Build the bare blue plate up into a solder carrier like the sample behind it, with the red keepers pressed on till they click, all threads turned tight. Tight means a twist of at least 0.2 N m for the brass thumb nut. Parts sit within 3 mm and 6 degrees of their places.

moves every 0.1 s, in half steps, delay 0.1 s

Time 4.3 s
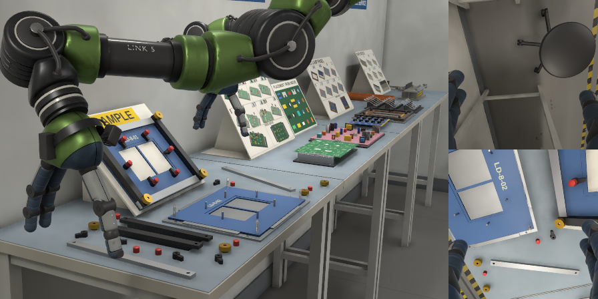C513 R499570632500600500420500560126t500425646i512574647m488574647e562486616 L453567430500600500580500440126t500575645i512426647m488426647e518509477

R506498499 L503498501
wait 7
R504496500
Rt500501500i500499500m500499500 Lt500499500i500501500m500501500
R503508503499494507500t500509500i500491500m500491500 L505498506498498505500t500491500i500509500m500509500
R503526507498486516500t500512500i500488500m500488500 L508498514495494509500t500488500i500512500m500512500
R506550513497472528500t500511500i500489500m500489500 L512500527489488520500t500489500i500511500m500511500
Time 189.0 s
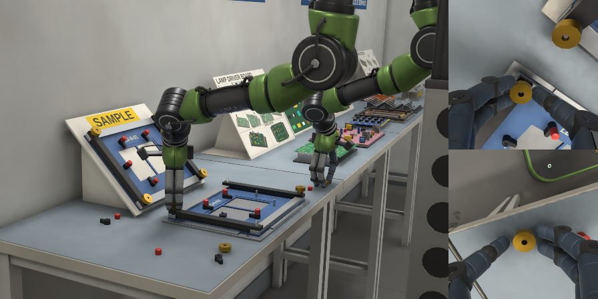C513 R573613665500600500437500422028t500477646i512522647m488522647e625515609 L473605583500600500494500600018t500518645i512483647m488482646e546519529

Rt500506500i500494500m500494500 Lt500503500i500497500m500497500
Rt500506500i500494500m500494500 Lt500504500i500496500m500496500
Rt500501500i500494500m500494500 Lt500504500i500496500m500496500
Rt500503499i500498499m500498499 Lt500504500m500498500
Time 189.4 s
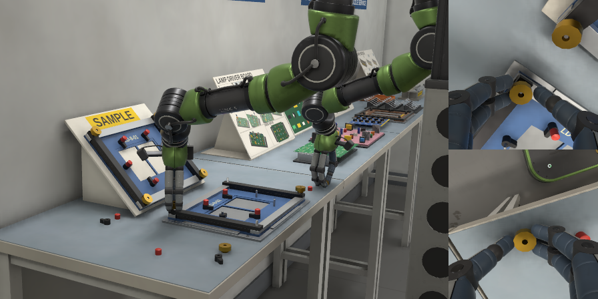C513 R573613665500600500437500422018t500482646i512517648m488516648e625515609 L473605583500600500494500600025t500521646i512480647m488479646e546519529

Rt500507497i500496498m500496498 Lt500502500i500498500
Rt500509496i500495497m500495497
Rm500495498
R500492500i500493498 L502492499
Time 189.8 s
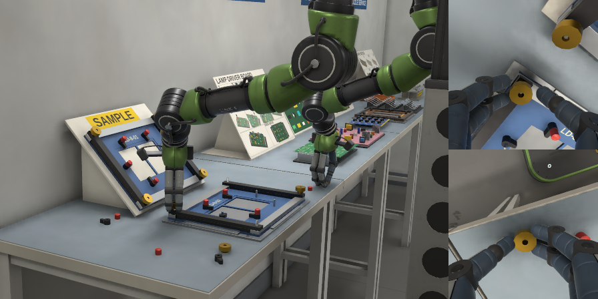C513 R573613665500600500437500422016t500483645i512517647m488516647e625515609 L473605583500600500494500600029t500524646i512477647m488477646e546519529

R499478498t500507498m500494498 L502482499
R484460494500496500500 L501468493500508500500
R459442486500488500500 L501454482500524500500
R422436478501478502500 L499452472500548500500
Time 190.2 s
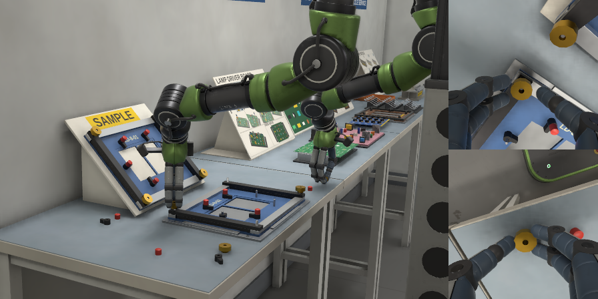C513 R572609665500600500438500421016t500483645i512517647m488516647e626515609 L473602583500600500496500600029t500524646i512477647m488477646e547519529

R388442471500468500500 L498462461499576498500
R366454464498462501500 L497474453499596498500
R351466461498460501500 L494484448500608500500
R348476458498460501500 L494490443500612504500
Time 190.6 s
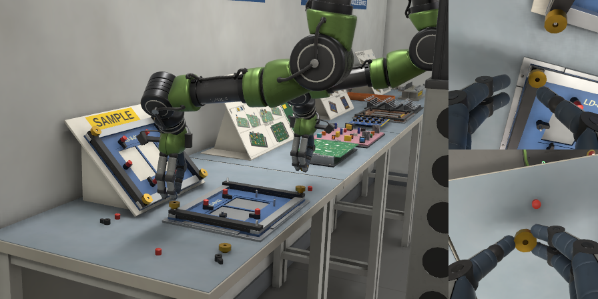C513 R554600660500600500453501412016t500483645i512517647m488516647e624516616 L472596577499600500537500593029t500524646i512477647m488477646e545519529

R345482457498460501500 L497494440502612510500
R347488457498460501500 L499496439502610519500
R346494455498458501500 L503498437502608530500
R352500459499456503500 L503500437498608534500
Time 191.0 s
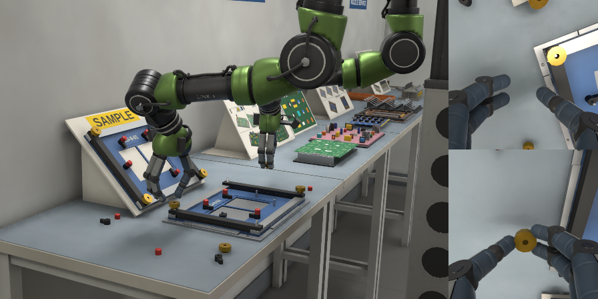C513 R529598654501600500474500404016t500483645i512517647m488516647e609519624 L471596567492600503584505554029t500524646i512477647m488477646e540518530

R365506462501456502500 L503502437492608532500
R385510468501460502500 L501504438483608525500
R410512475500466500500 L499506439476608520500
R438510484498474501500 L497506440473610512500
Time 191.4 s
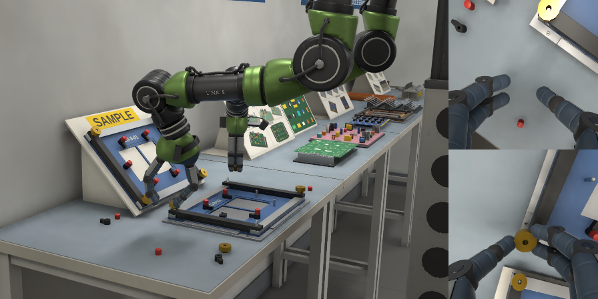C513 R507599647500600500497500400016t500483645i512517647m488516647e591519626 L471596557478597509598522497029t500524646i512477647m488477646e546519528

R467506491 L497508440470610507500
L496508443469610499500
L497510444469608490500
L496510447472608482500
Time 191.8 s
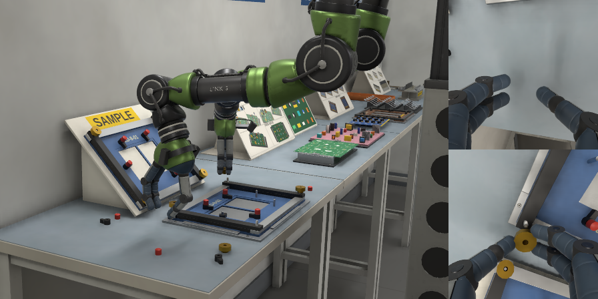C513 R501600646501600500506500400016t500483645i512517647m488516647e584518626 L470597547480598507576520438029t500524646i512477647m488477646e548519528

R500498500501500502500 L493512450476608476500
L494512452480608476500
L495514454485610481500
L497514455490608487500
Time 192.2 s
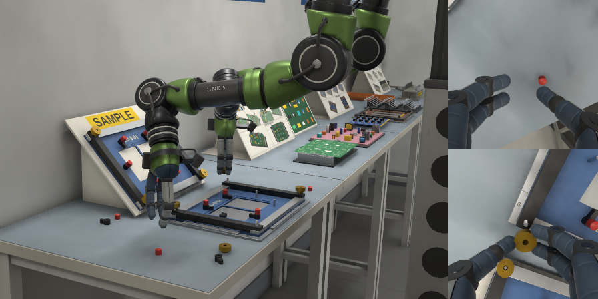C513 R501600646500600500506500400016t500483645i512517647m488516647e584518626 L469600539495600502528504404029t500524646i512477647m488477646e545519528

R504498500 L500514461493600494500
L500512470497586499500
L501510478498568501500
L501506487499548503500
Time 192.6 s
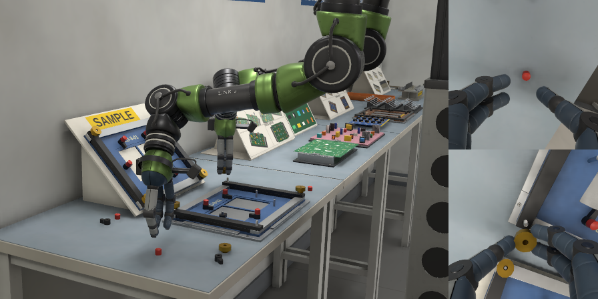C513 R501600646500600500506500400016t500483645i512517647m488516647e585518626 L469602533501600500475500403029t500524646i512477647m488477646e551519527

L501502493499528503500
hold
hold
hold
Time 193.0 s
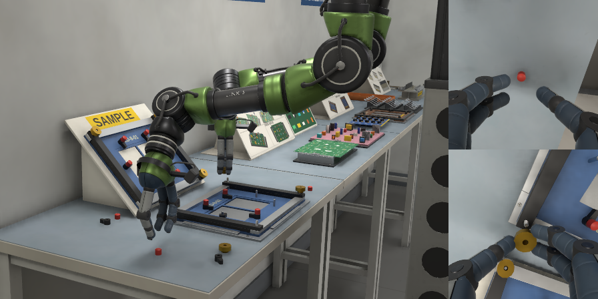C513 R501600646500600500506500400016t500483645i512517647m488516647e585518626 L469603532500600500459500409029t500524646i512477647m488477646e554519525

R502498499
L502500499t500495500i500505500m500504500
R504500498 L502504499
R508500499 L502510499t500495500i500505500m500505500
R510500498 L502512499t500497499i500502499m500502500
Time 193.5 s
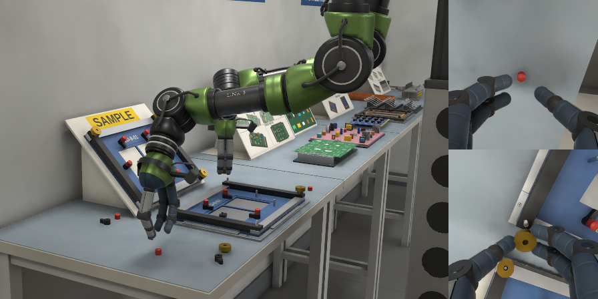C513 R501600646500600500506500400016t500483645i512517647m488516647e585518626 L469603532500600500459500409023t500520646i512480647m488480646e555519525

R513500499 L502514499t500499500i500502500m500502500
R510502498 L504514500i500501500
R510504498t500506498i500492497 L503514501
R508504499 L503514501
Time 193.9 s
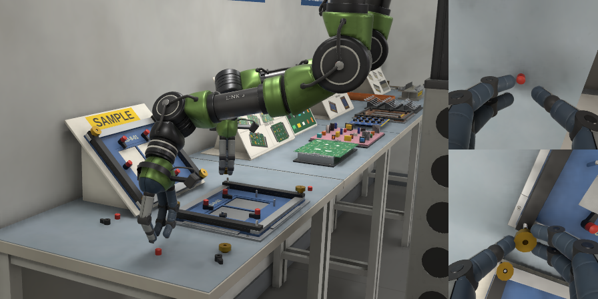C513 R503600646500600500506500400016t500483645i512517647m488516647e586518626 L469605532500600500459500409018t500518645i512483647m488482646e554519526

R506506499 L502514499
R506506499 L502514499
R504506500 L502514499
R504506498 L502514499
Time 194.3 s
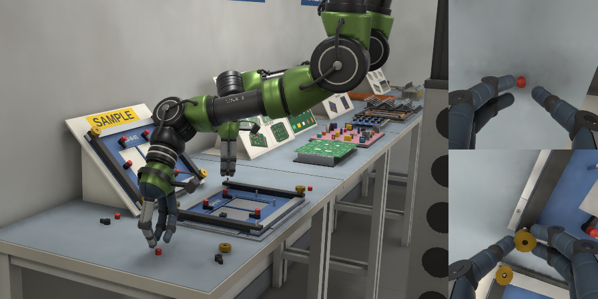C513 R504602645500600500506500400016t500483645i512517647m488516647e587518626 L469608532500600500459500409018t500518646i512483647m488483646e553519526

R502506499 L502514499
R502506499 L500512500
R502506499 L502514499
R503508501 L502514499
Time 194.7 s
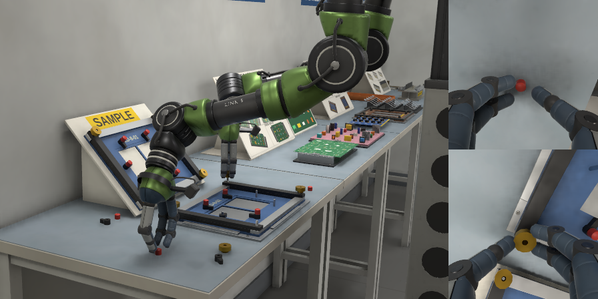C513 R504603645500600500506500400016t500483645i512517647m488516647e586518625 L469610532500600500459500409018t500518646i512483647m488483646e552519526

R502508499 L503514501
R503510501
R502510499
hold
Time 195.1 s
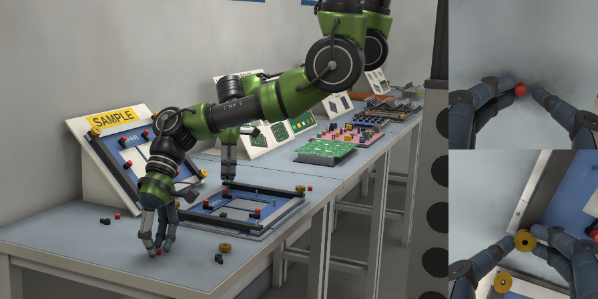C513 R504604645500600500506500400016t500483645i512517647m488516647e586518625 L469613532500600500459500409018t500518646i512483647m488483646e551519527

R502504499
hold
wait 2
Rt500503499i500496499m500498499 Lt500495500i500505500m500504500
Rt500501500i500500501m500500501
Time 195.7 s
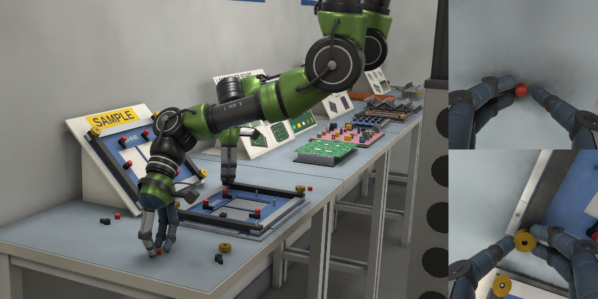C513 R504605645500600500506500400016t500483645i512516646m488515646e585518626 L469613532500600500459500409018t500518646i512483647m488483646e551519527

Rt500499500i500502500m500502500 Lt500495500i500505500m500505500
Rt500497500i500503500m500503500 Lt500495500i500505500m500505500
Rt500496500i500504500m500504500 Lt500495500i500505500m500505500
Rt500495500i500505500m500506500 L502500499t500494500i500505500m500505500
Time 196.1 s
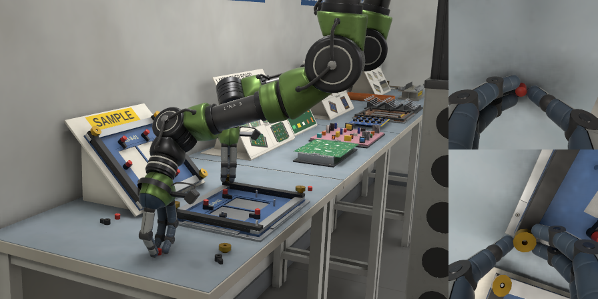C513 R504605645500600500506500400019t500481646i512518647m488517647e585518626 L469613532500600500459500409008t500513646i512488647m488488646e551519527

Lt500499500i500501500m500505500
Lt500497499i500502499m500501500
Lt500495497i500504498m500502498
Lt500495498
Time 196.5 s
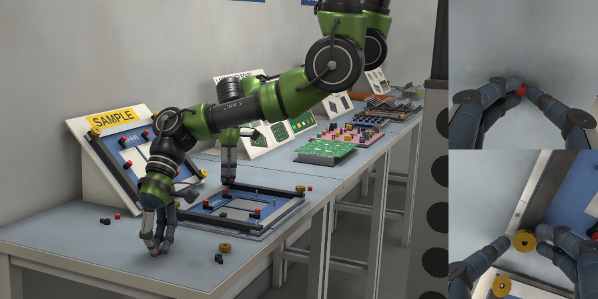C513 R504605645500600500506500400029t500476646i512523647m488522647e585518626 L469613532500600500459500409004t500511646i512490647m488491647e551519527

R503492501 L502492499t500495498m500503499
R503480501 L503478501i500504499
R511460500 L511460515500504500500
R529436496500502500500 L529442540500514500500
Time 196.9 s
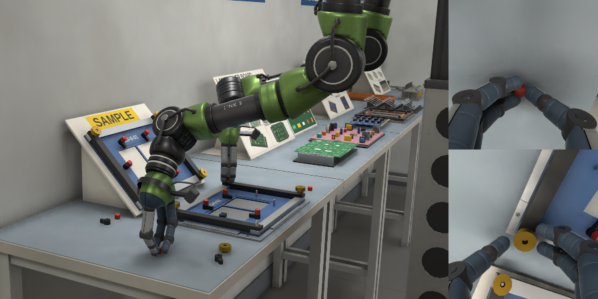C513 R504604645500600500506500400030t500476646i512523647m488523647e586518626 L469612532500600500459500409002t500510645i512490647m488490647e551519526

R561424490500506500500 L549436570500526500500
R602426483500512500500 L567442597500538500500
R635440479500516500500 L579458614502544499500
R656456476500516500500 L583472623502546499500
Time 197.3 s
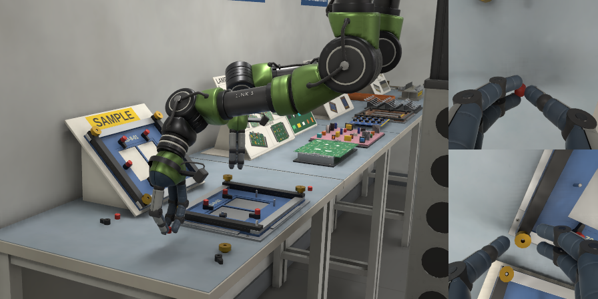C513 R511594644500600500503500400030t500476646i512523647m488523647e597519625 L475603541500600499449499414002t500510645i512490647m488491647e559519523

R664470475499516498500 L584486625502546499500
R668482473499516498500 L584496625502546499500
R668492473499518498500 L581504622502546499500
R668500473499518498500 L577510613502546499500
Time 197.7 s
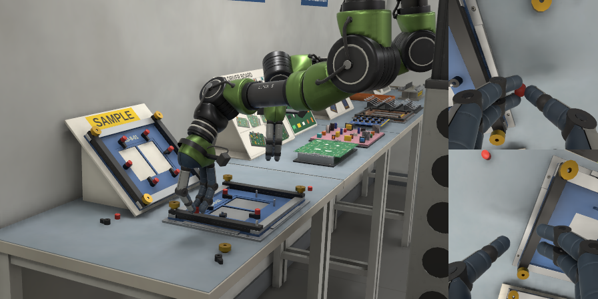C513 R537588640500600500494500400030t500476646i512523647m488523647e621517626 L488599561499600499429499430002t500510645i512490647m488491647e561518518

R668506473499518498500 L566516598501544497500
R668512473500518500500 L553518579501538497500
R661518474500518500500 L538516555501528497500
R649524475499518498500 L523510531502518499500
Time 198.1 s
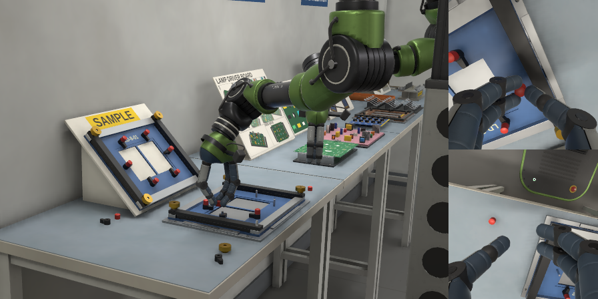C513 R564589636500600500484500401030t500476646i512523647m488523647e643509633 L499601578499600499414499449002t500510645i512490647m488491647e557519517

R625526481499516498500
R599526486499514498500
R572524490499510498500 L500500500502500499500
R549518491499508498500
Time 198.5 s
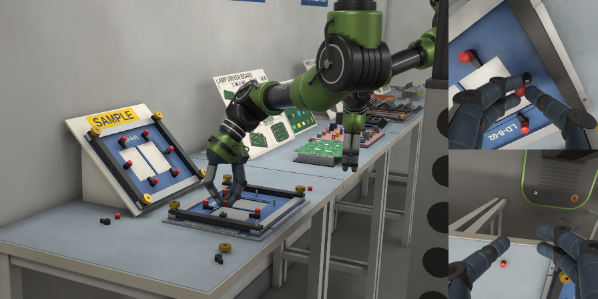C513 R586593632499600500475500403030t500476646i512523647m488523647e650501651 L502602582500600499410499456002t500510645i512490647m488491647e556519518

R530512493
R517506494 L499500498
hold
hold
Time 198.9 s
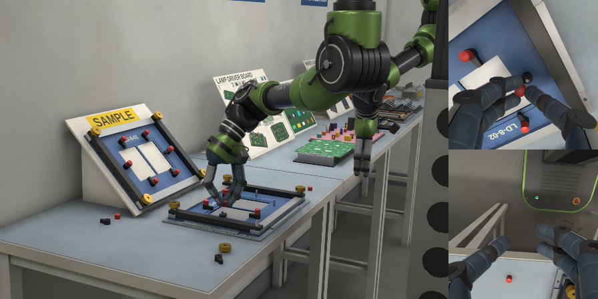C513 R592595632500600500472500404030t500476646i512523647m488523647e647499661 L501603582500600500410500456002t500510645i512490647m488491647e556519518

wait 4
L499500498
hold
hold
L497500497
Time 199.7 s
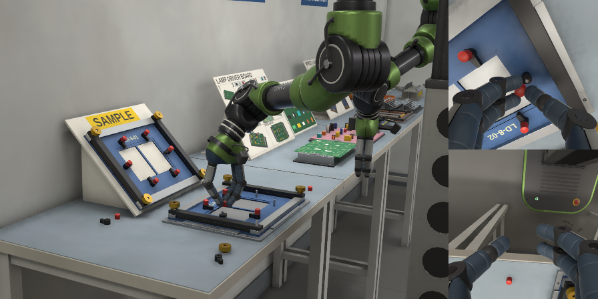C513 R592595631500600500472500404030t500476646i512523647m488523647e647499662 L501603582500600500410500456002t500510645i512490647m488491647e556519518

L495502494
L493502490
L493504490
L494506492
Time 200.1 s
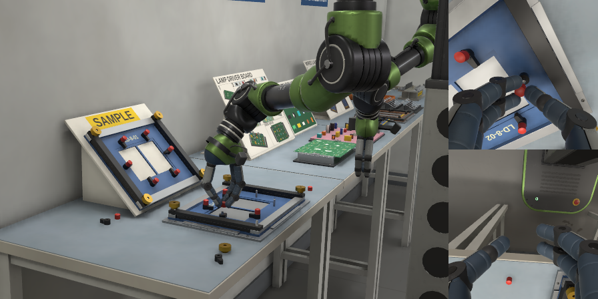C513 R592595631500600500472500404030t500476646i512523647m488523647e647499662 L500603581500600500410500456002t500510645i512490647m488491647e557519518

L498508495
L498508496
L499510498
L499510498
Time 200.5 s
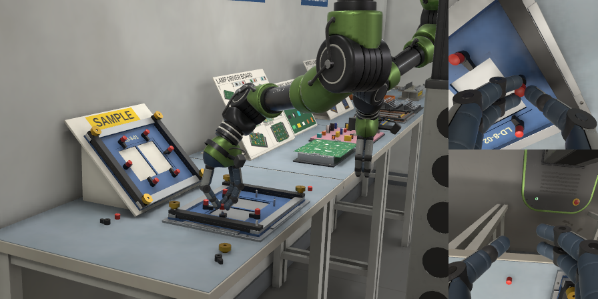C513 R592595631500600500472500404030t500476646i512523647m488523647e647499662 L500604580500600500410500456002t500510645i512490647m488491647e557519518

L499510498
L499510498
L501512497
L501498497
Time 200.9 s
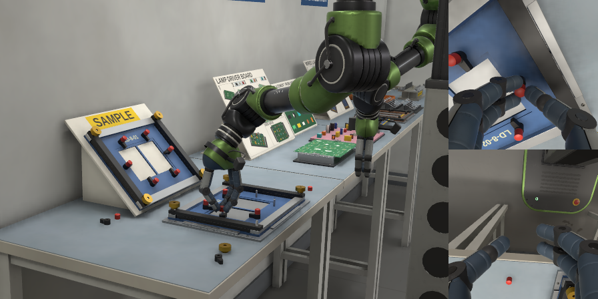C513 R592595631500600500472500404030t500476646i512523647m488523647e647499662 L500606580500600500410500456002t500510645i512491647m488491647e556519518

L500494500
hold
hold
hold
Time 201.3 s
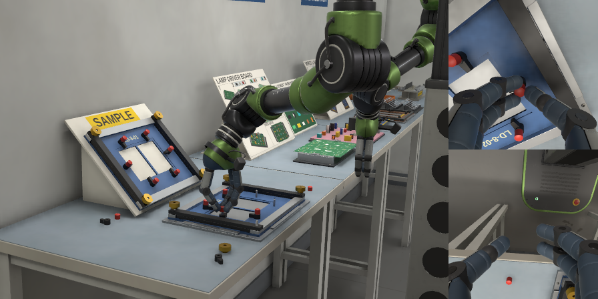C513 R592595631500600500472500404030t500476646i512523647m488523647e647499662 L500605580500600500410500456002t500510645i512491647m488490647e556519518

hold
L501492497
L502484499
L505484502
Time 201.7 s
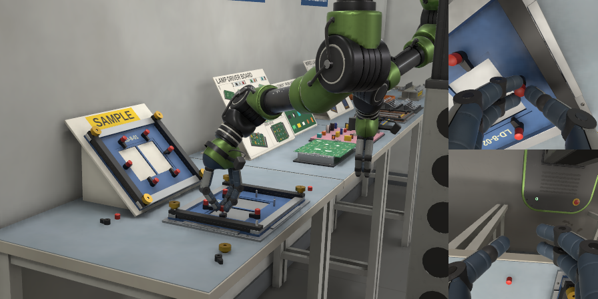C513 R592595631500600500472500404030t500476646i512523647m488523647e647499662 L500605580500600500410500456002t500510645i512491647m488490647e556519518

L507488506
L508492507
L508494507
hold
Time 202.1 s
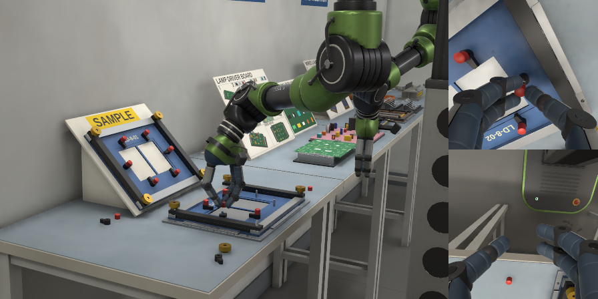C513 R592595631500600500472500404030t500476646i512523647m488523647e647499662 L501603581500600500410500456002t500510645i512491647m488490647e557519518

hold
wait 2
L498500496
L497500493500502500500
L494502492
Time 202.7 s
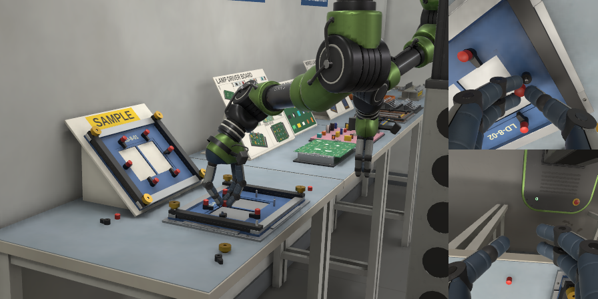C513 R592595631500600500472500404030t500476646i512523647m488523647e647499662 L501603582500600500410500456002t500510645i512491647m488490647e556519518

L493504490
L494506492
L498508495
L498508496
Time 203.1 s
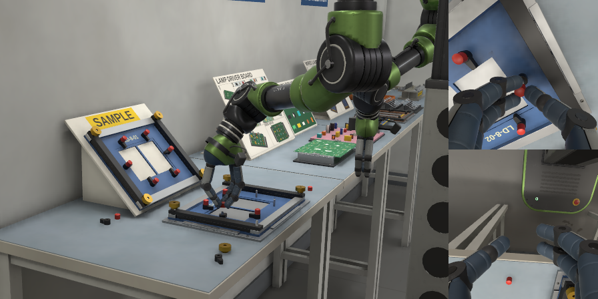C513 R592595631500600500472500404030t500476646i512523647m488523647e647499662 L500603580500600500410500457002t500510645i512491647m488490647e557519518

L499510498
L499510498
L501512497
L501512497
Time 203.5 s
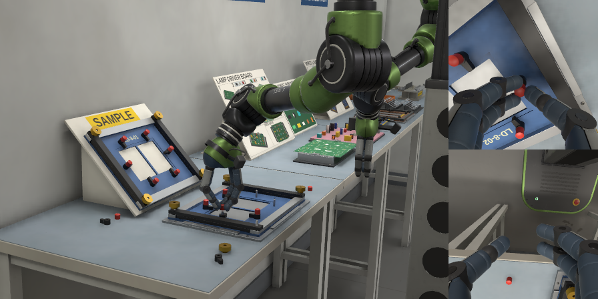C513 R592595631500600500472500404030t500476646i512523647m488523647e647499662 L500605580500600500410500457002t500510645i512491647m488490647e557519518

L500510500
L500508500
hold
hold
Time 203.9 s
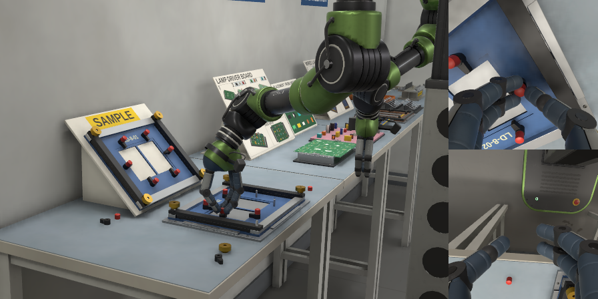C513 R592595631500600500472500404030t500476646i512523647m488523647e647499662 L500607580500600500410500457002t500510645i512491647m488490647e556519518

hold
hold
Lt500497499i500503499m500502499
L500498500t500501499i500499499m500498499
Lt500506500i500494500m500494500
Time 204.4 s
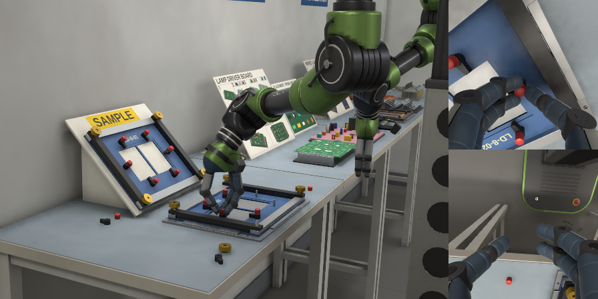C513 R592595631500600500472500404030t500476646i512523647m488523647e647499662 L500607580500600500410500457002t500510646i512491647m488490647e556519519

L500496500t500507500i500493500m500493500
L500490500t500507500i500493500m500494500
L501486497t500503500i500496500m500497500
L504482498i500499500m500499500
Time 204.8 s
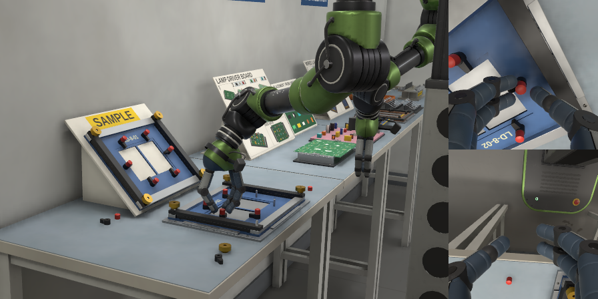C513 R592595631500600500472500404030t500476646i512523647m488523647e647499662 L500606580500600500410500457016t500517645i512484647m488484647e556519518

L506480499
L513482505
L521490508
L525496511
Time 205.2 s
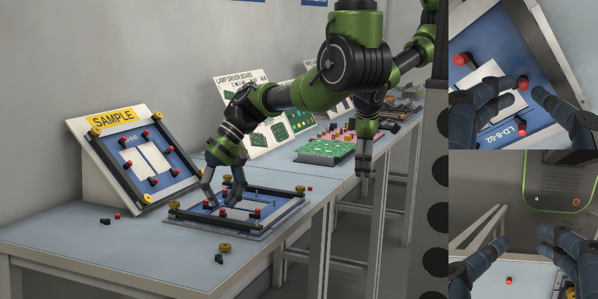C513 R592595631500600500472500404030t500476646i512523647m488523647e647499662 L501603581500600500410500457017t500518645i512483647m488483647e557519517

L524502509
L516506506
L509512500
L502514499
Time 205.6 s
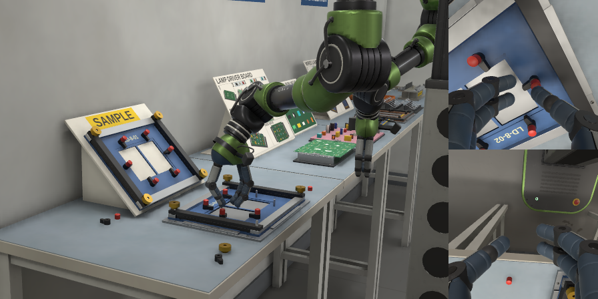C513 R592595631500600500472500404030t500476646i512523647m488523647e647499662 L505603582500600500410500457017t500518645i512483647m488483647e556519517

L502516499
L502518499
L502520499t500501501
L502520499501500497500
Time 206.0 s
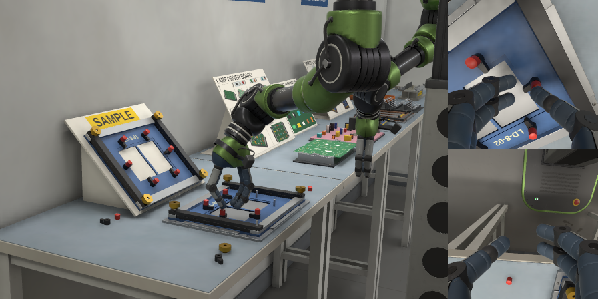C513 R593595631500600500472500404030t500476646i512523647m488523647e647499662 L505605582499600500410499457016t500517644i512483647m488483647e556519517

L502518499t500502502
L502506499
L502492499
L501480497
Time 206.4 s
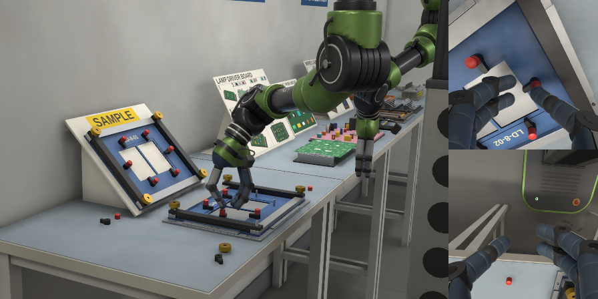C513 R593595631500600500472500404030t500476646i512523647m488523647e647499662 L505604582499600500410499456016t500517645i512483647m488483647e556519518

L499468492501498497500t500502502
L497456464502488499500t500500501
L496454427502478499500t500499499
L495464391500466500500
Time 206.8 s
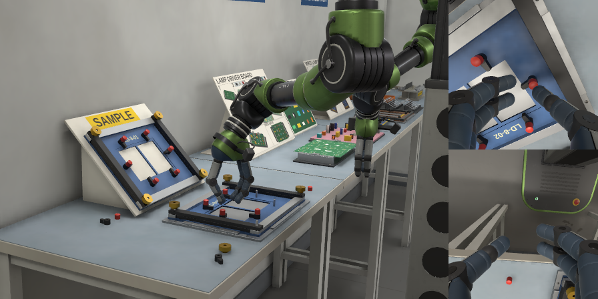C513 R592595632500600500472500404030t500476646i512523647m488523647e647499662 L504600580500600500411500454018t500519647i512483647m488483647e557519515

L493480367500460500500
L491500357500456500500
L491514357500454500500
L493524372498458501500
